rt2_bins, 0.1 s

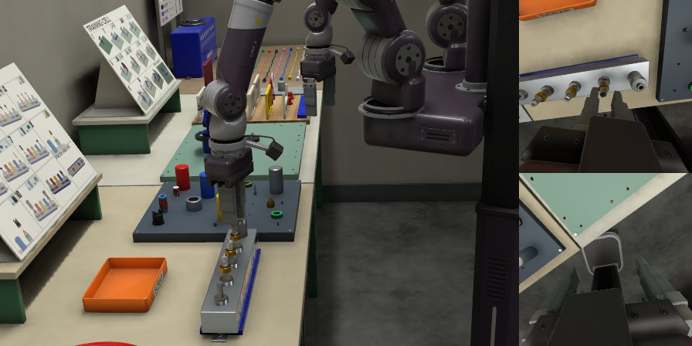R 351 -80 155, 0 0 -100, 0 -100 0, 94. L 260 484 100, 0 0 -100, 7 -100 0, 23. Base. Camera -443 1526 648, 49 -80 -35, -86 -50 -6

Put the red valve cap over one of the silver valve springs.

0 128 128 128 128 128 128 0 139 118 134 128 128 138 122 128 128 128
